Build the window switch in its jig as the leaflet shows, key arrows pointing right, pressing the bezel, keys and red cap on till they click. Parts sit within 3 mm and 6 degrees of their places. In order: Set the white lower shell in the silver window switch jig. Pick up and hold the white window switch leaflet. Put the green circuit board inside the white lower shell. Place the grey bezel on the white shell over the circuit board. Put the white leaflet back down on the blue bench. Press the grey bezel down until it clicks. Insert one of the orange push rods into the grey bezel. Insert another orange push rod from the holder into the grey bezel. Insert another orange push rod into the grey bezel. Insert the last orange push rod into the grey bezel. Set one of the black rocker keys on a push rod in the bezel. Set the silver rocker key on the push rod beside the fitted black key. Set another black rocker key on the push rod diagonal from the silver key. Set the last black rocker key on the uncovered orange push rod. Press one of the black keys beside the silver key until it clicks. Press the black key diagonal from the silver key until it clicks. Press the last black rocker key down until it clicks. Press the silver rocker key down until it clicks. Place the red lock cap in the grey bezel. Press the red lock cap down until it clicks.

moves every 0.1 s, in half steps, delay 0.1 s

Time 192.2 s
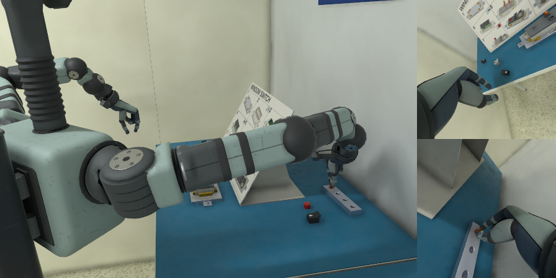C520 R583618471500600500512500599000t512530605i514547607m506537563r492534555e534554398 L427588532501600500416500446008t513475605i513446606m505464562r492466555e341535505

Rt501509497i501491496
Rt501512496i501490496m500500497r500500497
Rm500500497
Rt502511497r500500498
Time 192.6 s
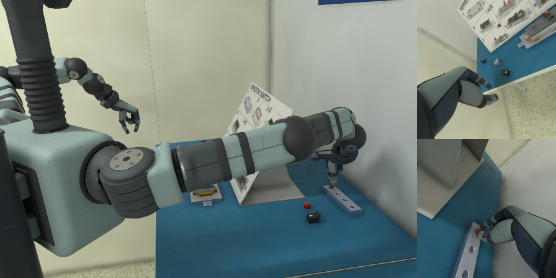C520 R583619471500600500512500599000t512530605i514546606m506537560r492534553e534554398 L427588532500600500416500446008t513475605i513446606m505464562r492466555e341535505

hold
R497494500m500500497r500500498
R497480500e499500508
R498460497
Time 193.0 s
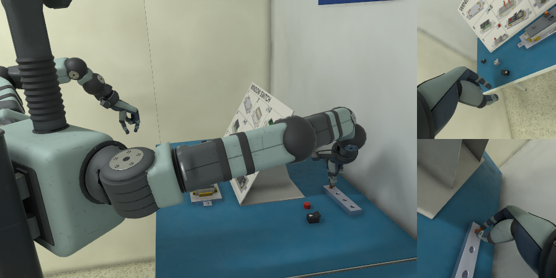C520 R583618471500600500512500599000t512531605i513547606m506537556r492534551e534554398 L427588532500600500416500446008t513475605i513446606m505464562r492466555e341535505

R498434497m500500498r500500498
R496410495
R489402486
R483408468m500501499r500501499
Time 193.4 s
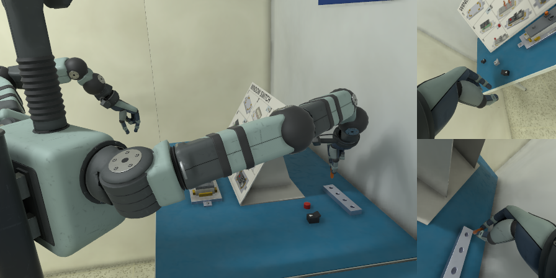C520 R583605470500600500512500599000t512531605i513547606m506537554r492534549e533548399 L427588532500600500416500446008t513475605i513446606m505464562r492466555e341535505

R473436440
R462468416
R451488404e505516382
R441496409r500501499
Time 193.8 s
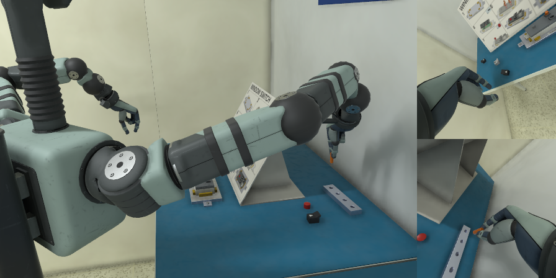C520 R576591456500600500513500599000t512531605i513547606m506538553r492535548e533542377 L427588532501600500416500446008t513475605i513446606m505464562r492466555e341536505

R427500425
R410500443
R399500462
R395500476
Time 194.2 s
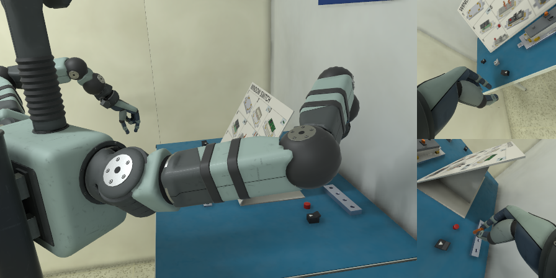C520 R562591442500600500513500599000t512531605i513547606m506538553r492536547e531548360 L427588532500600500416500446008t513475605i513446606m505464562r492466555e341535505

R392500482
R392500485500500500500
R391500491
R392500495
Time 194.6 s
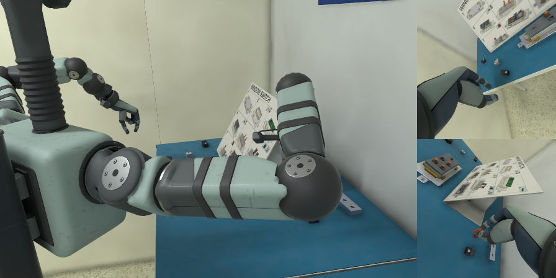C520 R539591438501600500513499599000t512531605i513547606m506538553r492536547e528554351 L427588532500600500416500446008t513475605i513446606m505464562r492466555e341535505

R392500505
R394500520
R401498539
R411498555e512430580
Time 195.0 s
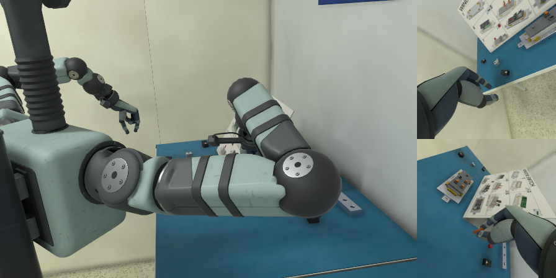C520 R516591440501600500513500599000t512531605i513547606m506538553r492536547e528550352 L427588532500600500416500446008t513475605i513446606m505464562r492466555e341535505

R420500570e509428602
R431500584
R445498591
R453498595
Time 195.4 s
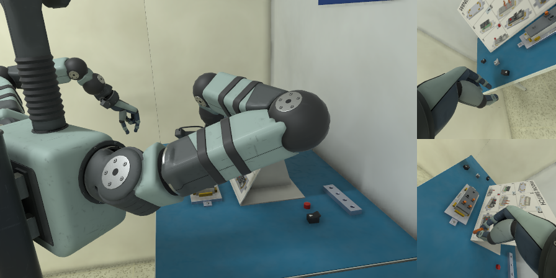C520 R497591457500600500513500599000t512531605i513547606m506538553r492536547e528531380 L427588533500600500416500445008t513475605i513446606m505464562r492466555e341535505

R457498597
R460502595
R465514588e474498599
R471530576
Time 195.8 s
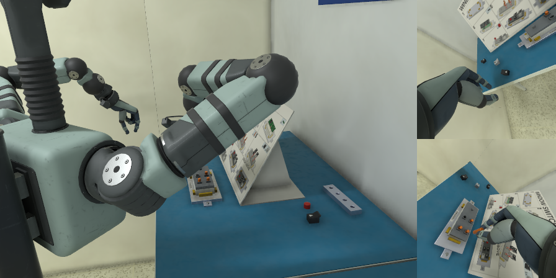C520 R488592479500600499513500599000t512531605i513547606m506538553r492536547e522525404 L427588533501600500416500445008t513475605i513446606m505464562r492466555e341535505

R480544549
R492552522
R498546504
R500532497
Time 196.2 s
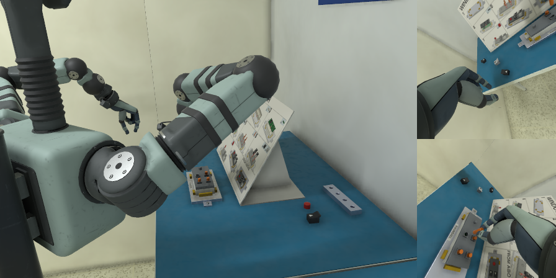C520 R485600488500600500513500599000t512531605i513547606m506538553r492536547e520528413 L427588533501600500416500445008t513475605i513446606m505464562r492466555e341535505

R500516497
hold
R500498497
hold
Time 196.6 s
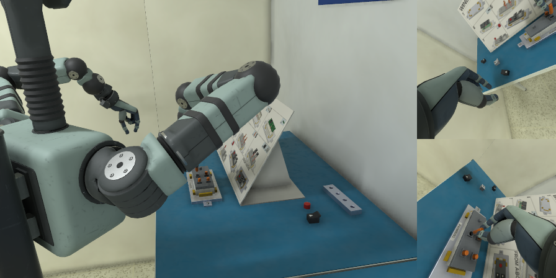C520 R485605489500600500513500599000t512531605i513547606m506538553r492536547e521531414 L427588533501600500416500446008t513475605i513446606m505464562r492466555e341535505

hold
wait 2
R503498498
hold
hold
